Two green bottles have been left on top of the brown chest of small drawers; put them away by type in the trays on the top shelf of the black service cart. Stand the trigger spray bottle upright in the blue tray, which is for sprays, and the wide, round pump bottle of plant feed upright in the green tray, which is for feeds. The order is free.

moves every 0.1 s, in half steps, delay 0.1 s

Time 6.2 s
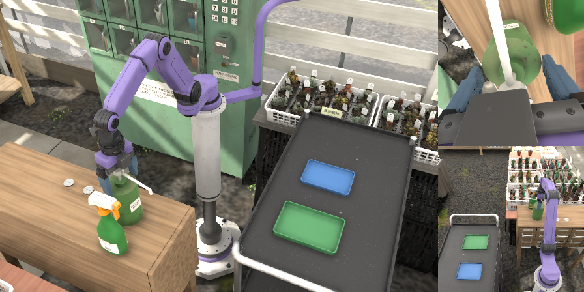C542 R433722460500600500441500419090e460646519

R500500500500500500460
hold
R500500500500500500460
R500500500500500500460
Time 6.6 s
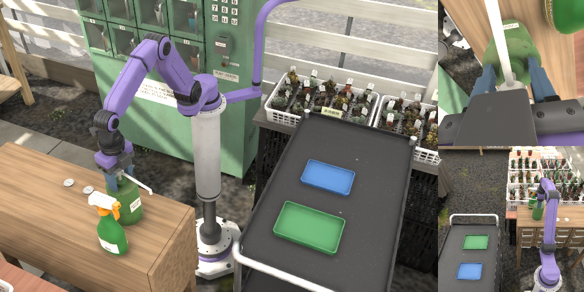C542 R433722460500600500441500420050e460646519

R500500500500500500460
R500500500500500500460
R500500500500500500490
R500500500500500500490
R500498500500500500490
R500488500
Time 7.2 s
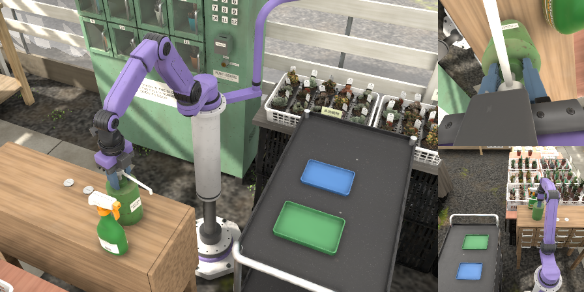C542 R433722460500600500441500420035e460646519

R500476500
R500462500
R500454500
R500462500
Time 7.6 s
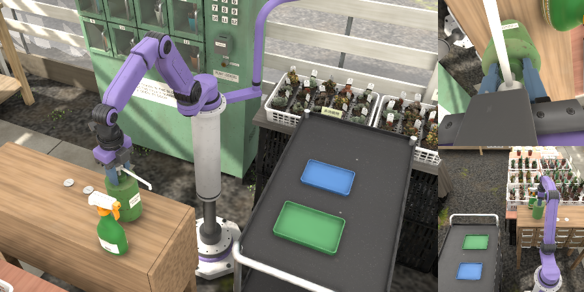C542 R433716460500600500441500420035e461646520

R500474500
R500486500
hold
hold
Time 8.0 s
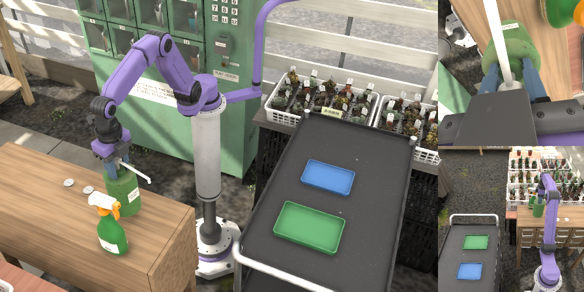C542 R433712460500600500441500420035e461645521

R517498499
R539498499
R566498498
R586498498
R599498497
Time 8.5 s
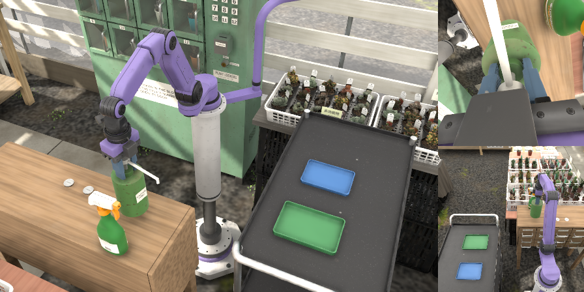C542 R442712460500600500441500420035e466643522

R602498500
R607498501
R606498499
R606498499
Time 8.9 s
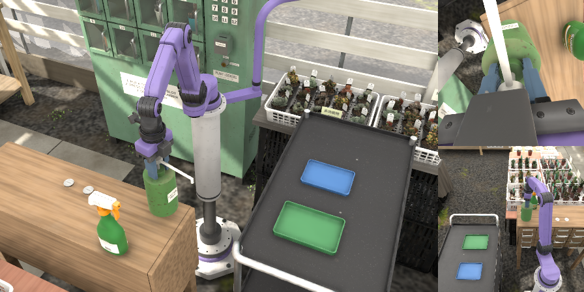C542 R464712460500600500441500420035e477641524

R606498499
R606500499
R606500499
R606502499
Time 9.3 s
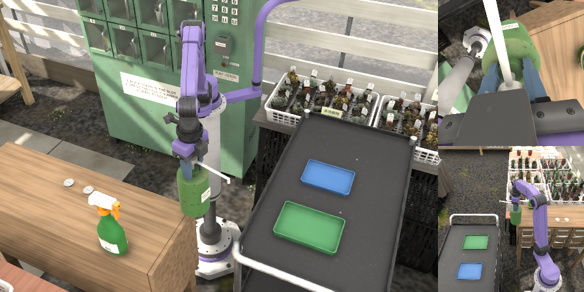C542 R488712459500600500441500420035e488640525

R606504499
R606508499
R606510499
R606512499
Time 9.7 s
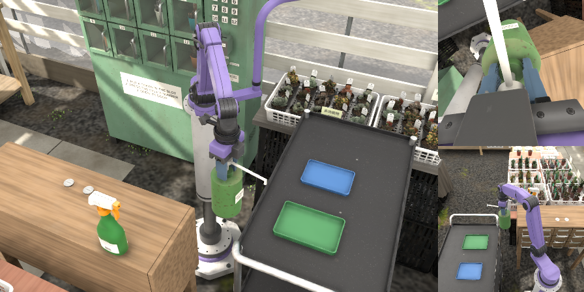C542 R512713459500600500441500420035e498641523

R603516498
R603518498
R604520499
R604522499
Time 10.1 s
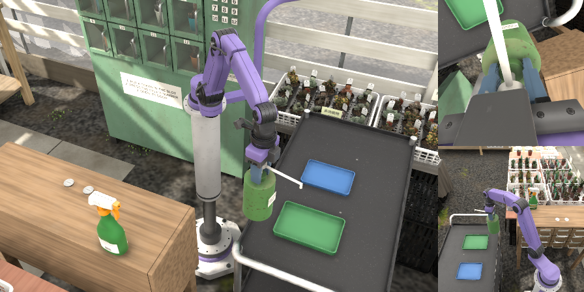C542 R535717459500600500441500420035e510644519

R603522498
R603524498
R600526499
R587538500
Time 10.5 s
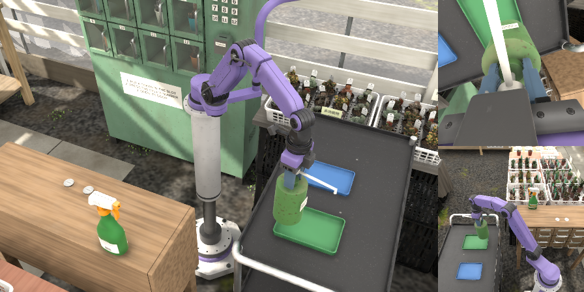C542 R559722458500600500441500420035e524651514

R566552498
R539554499
R515548500
R502534499
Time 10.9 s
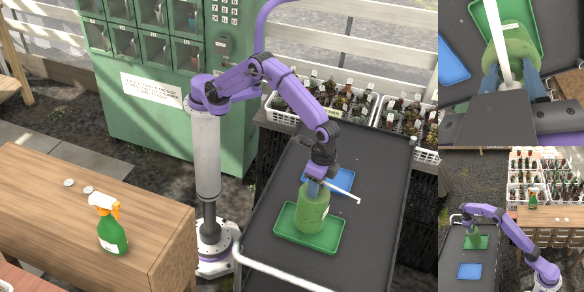C542 R574733458500600500441500420035e535659511

R498522501
R498510501
R498502501
hold
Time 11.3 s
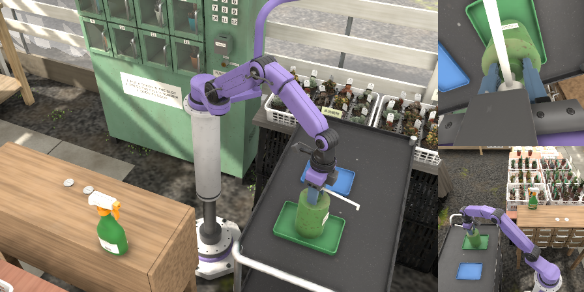C542 R574739458500600500441500420035e536660510

hold
R500498500
hold
hold
hold
R500500500500500500526
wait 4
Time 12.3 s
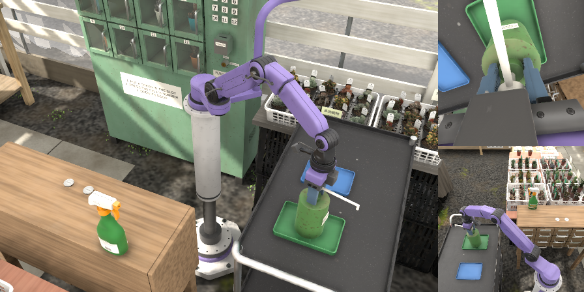C542 R574739458500600500441500420053e536660510

hold
R500494500
R500480500
R500458500
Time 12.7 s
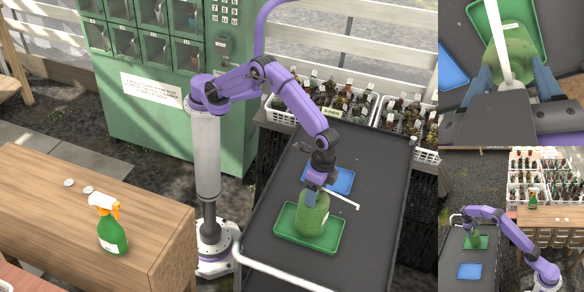C542 R574737458500600500441500420061e536660510

R499432498
R499412498500500500529
R500402500
R501396502
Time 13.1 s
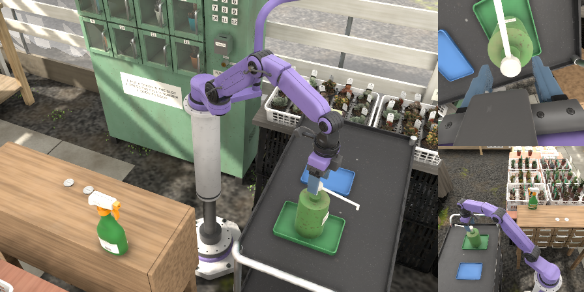C542 R574721458500600500441500420061e534657512

R498394501
R488398498499500498500
R468408496496500495500
R444426496494498492500
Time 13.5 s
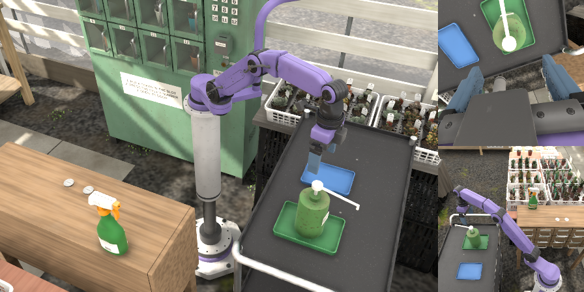C542 R572698458501600499441500419090e534657512

R418456491493498490500
R405484490490500487500
R399500493489498485500
R398506491490498487500
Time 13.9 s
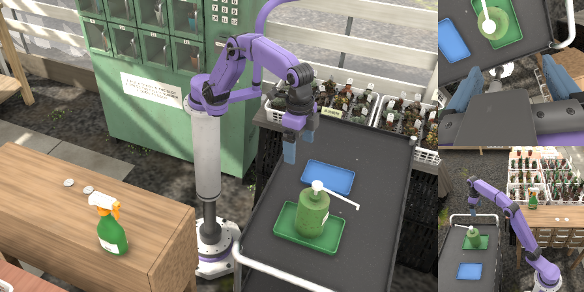C542 R553690456510599493442500419090e520647518

R398508489490498487500
R398508491490498487500
R398508491490500487500
R398506491490500487500
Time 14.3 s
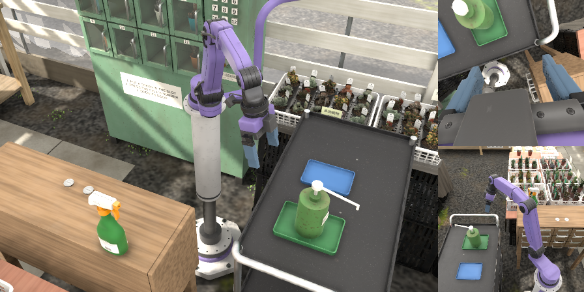C542 R531692454521597485443500418090e503640527

R398506491490498487500
R398508491489498485500
R398508491491498484500
R399506493492498486500
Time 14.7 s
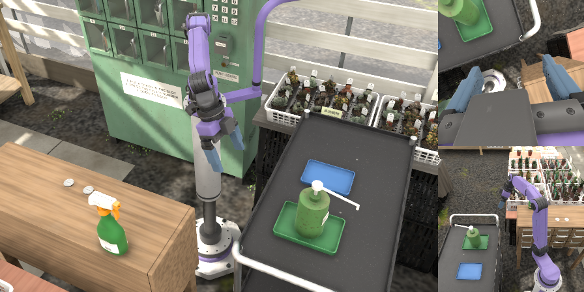C542 R508693452532592478444500417090e490638532

R399506493490498487500
R398506491490498487500
R398508491490498487500
R398506491490500487500
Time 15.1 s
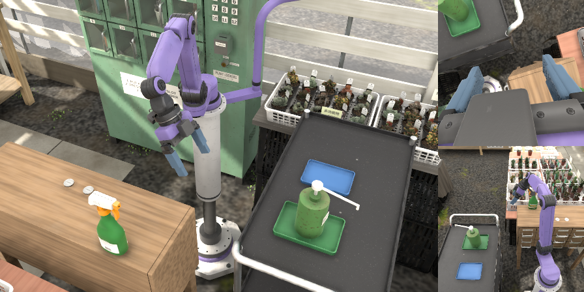C542 R485695450542586472445500416090e478638532

R398506491492500486500
R397506492491498484500
R397506492489498485500
R398506491490498487500
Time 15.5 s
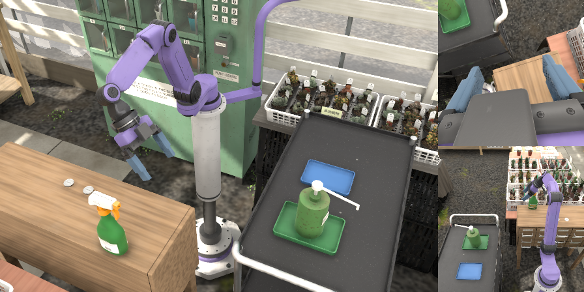C542 R462696448552578467446500416090e464641528

R399506493490498487500
R399506493491500484500
R398506491491500484500
R398506491490498487500
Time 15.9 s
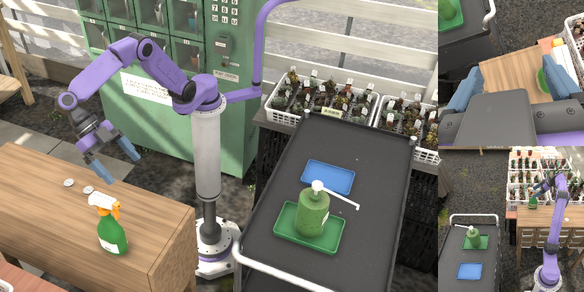C542 R439697447561569462447501415090e447648522

R400506490490498487500e423572467
R409506491492500486500e428582469
R432510488493500488500
R448514485493500490500
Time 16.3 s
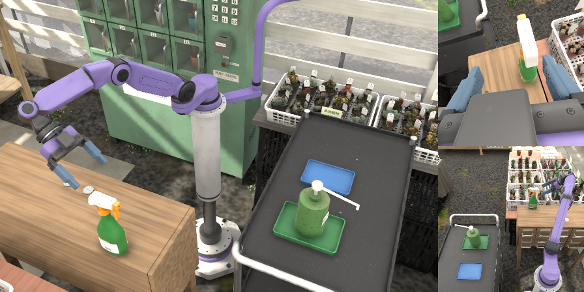C542 R418699445568560458448500415090e430664516

R463516483494500492500
R482518484496500495500
R506518482e504526483
R511512489
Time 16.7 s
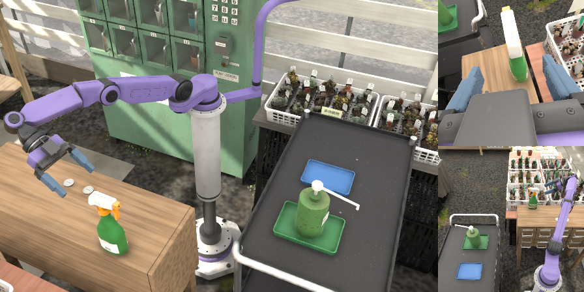C542 R412703441572555457448500414090e420680512

hold
hold
hold
R511508489500496500500
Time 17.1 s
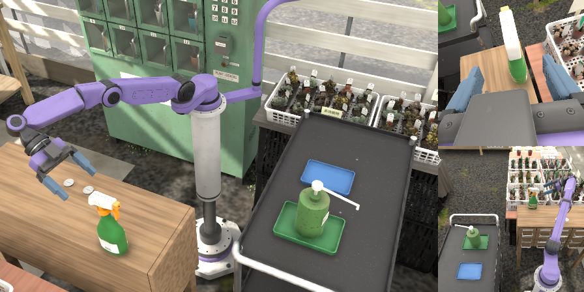C542 R413704440572555457448500414090e421680511

R521520478500492500500
R538532471500492500500
R549540466500494500500
R555542466
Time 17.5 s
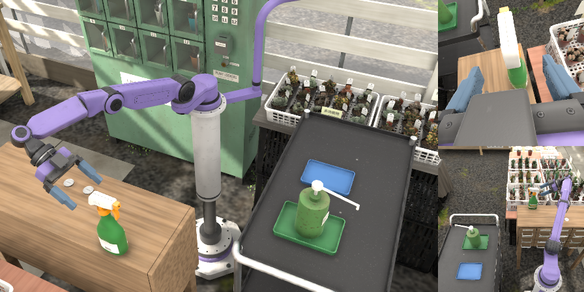C542 R420709435574555460453500412090e423684508

R551540472
R541530478500500500500
R527520486
R512508493
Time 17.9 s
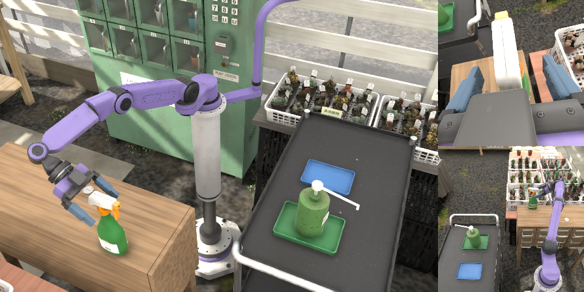C542 R430717430574554461453500412090e431681503

hold
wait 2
R500500500500500500460
R500500500500500500460
R500500500500500500460
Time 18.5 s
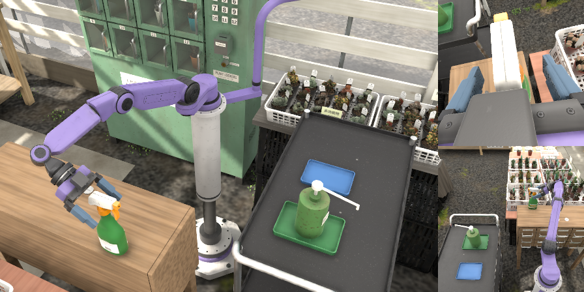C542 R431717429574555461453500411090e432680503

hold
R498500501500500500460
R500500500500500500460
R500500500500500500460
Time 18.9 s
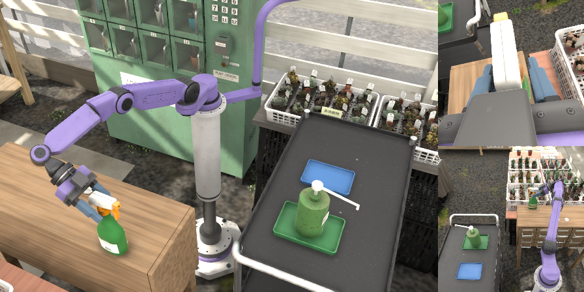C542 R431717429574555461453500412050e432680503

R500500500500500500460
R500500500500500500468
hold
R500494500
R501482502
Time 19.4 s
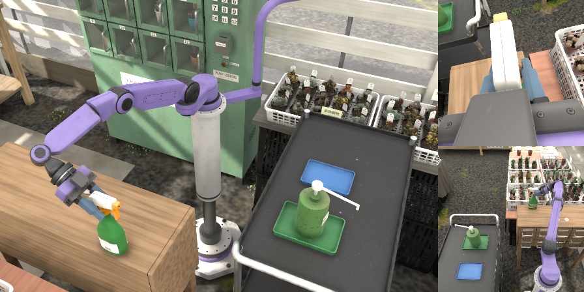C542 R431717429574555461453500412032e432680503

R500466500
R500456500
R498456501
R498466501
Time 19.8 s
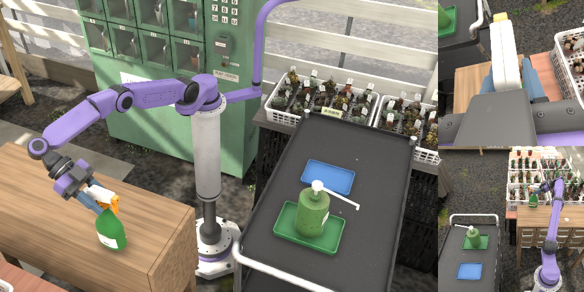C542 R431710429574555461453500412032e432679503

R500480500
R500490500
hold
hold
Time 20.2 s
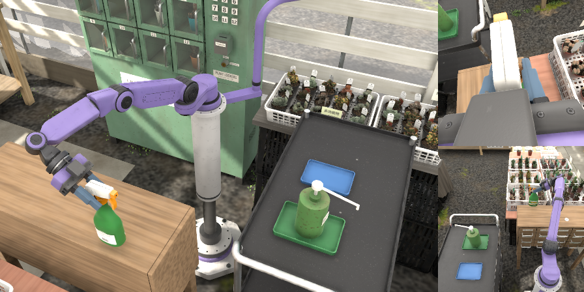C542 R431707429574555461453500411032e431679503

R517496508499498498500
R536496518499494498500
R562498528500490500500
R578498541500486500500
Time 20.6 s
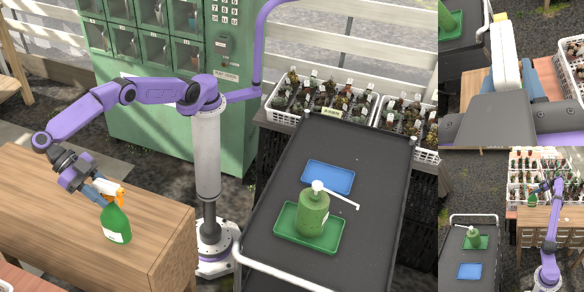C542 R436707432576554463456500410032e434674505

R591498546500484500500
R594498547501482502500
R599498549500482500500
R597498550502482499500
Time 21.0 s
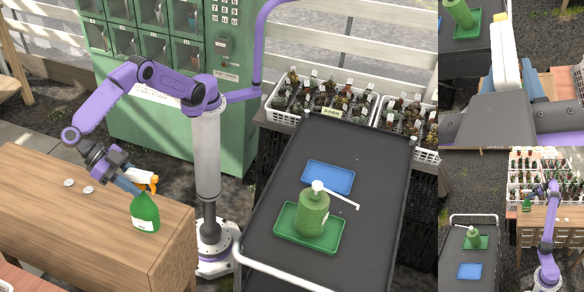C542 R457707442579555472467499406032e448659509

R595498551502482499500
R596498548500482500500
R596498548500482500500
R596498548500482500500
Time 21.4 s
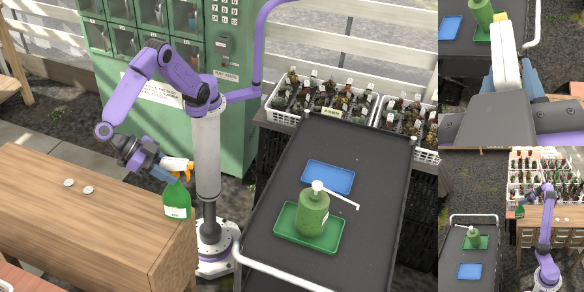C542 R479707453582555483480500402032e461649515

R596496548500482500500
R596496548502484499500
R595498549502484499500
R595498549500482500500
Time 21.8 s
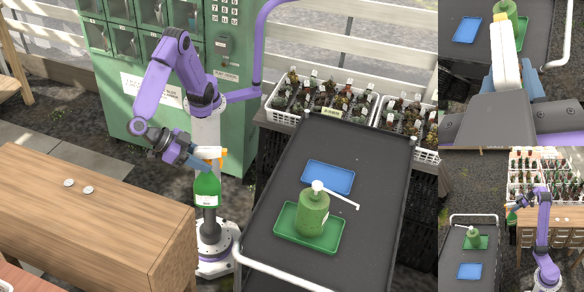C542 R500707464584555494492500400032e474643521

R596496548499482498500
R596498546499484498500
R594498547500484500500
R595498549500482500500
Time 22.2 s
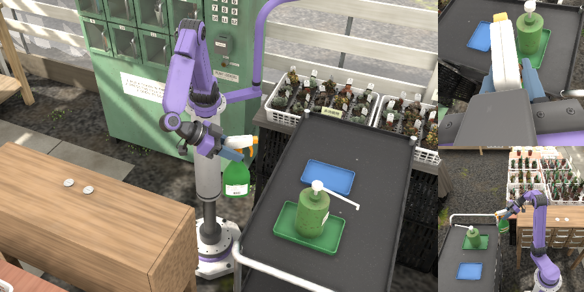C542 R522707474584554504505499400032e485640526

R595502549502484499500
R594504547502486499500
R594506547500488500500
R594510547500488500500
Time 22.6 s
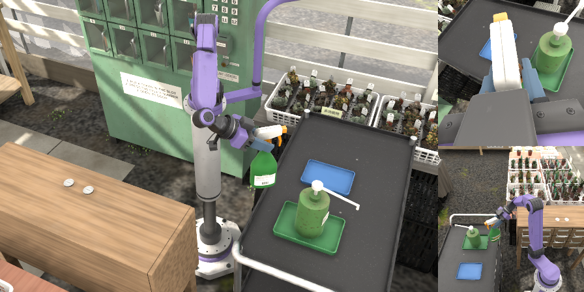C542 R543708485583554514517500402032e496638531

R593512545500488500500
R593514545500490500500
R591516546500492500500
R590518544500492500500
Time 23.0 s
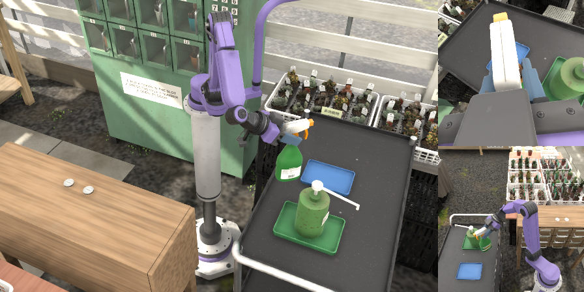C542 R565712496581554521525500403032e506638534

R592522544500492500500
R592522544502494499500
R592522544502494499500
R590526542500494500500
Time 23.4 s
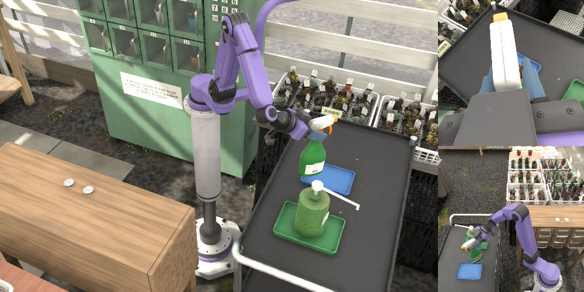C542 R586717506580554526531500405032e517639535

R578538536500494500500
R560552529500496500500
R535554516
R512548503
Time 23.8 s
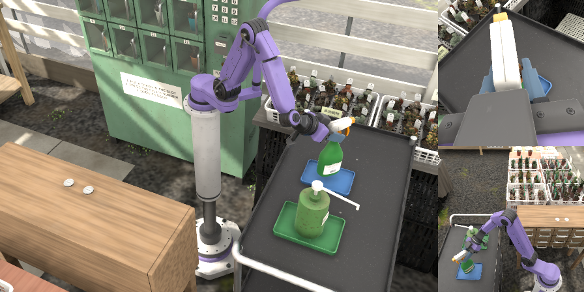C542 R602727514579554529535500406032e530643532

R499536498
R497522499
R497510499
hold
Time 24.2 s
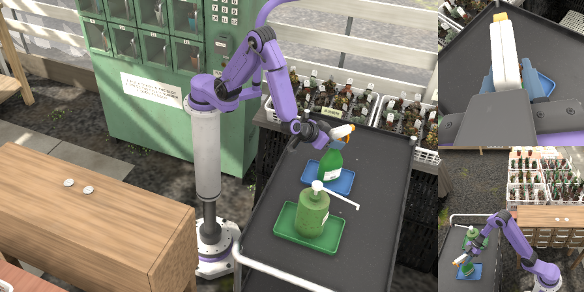C542 R602734514579554529534500406032e535647528

hold
R500498500500500500500
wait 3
R500500500500500500526
hold
hold
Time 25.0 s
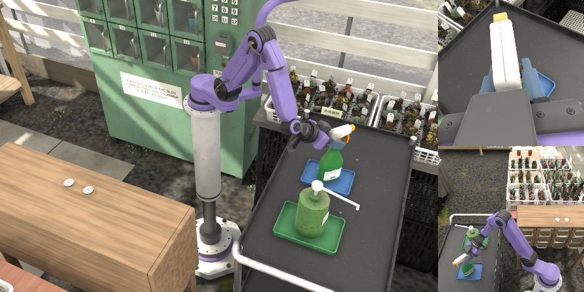C542 R602734514579554529534500406032e535647528

hold
hold
R490496496
R476488490
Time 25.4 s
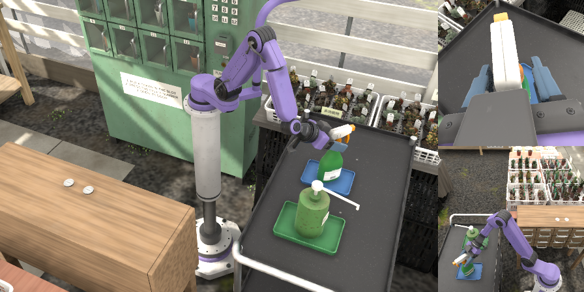C542 R602734514579554529534500406058e535647528

R458474483
R444462480
R435452475
R430446473
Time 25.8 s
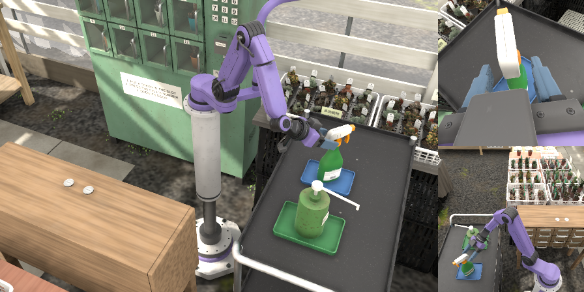C542 R592727510579554529534500406058e527643529

R435448475
R446454480
R459464485
R472476490
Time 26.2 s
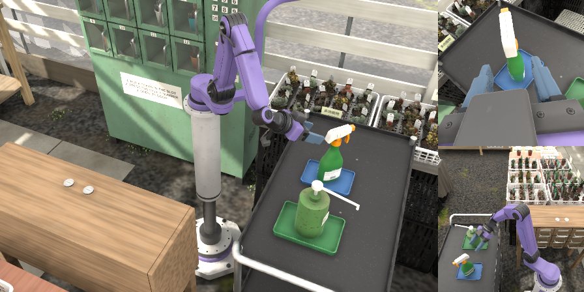C542 R578716505579554529534500406058e515639534

R487488495
R497496497
hold
hold
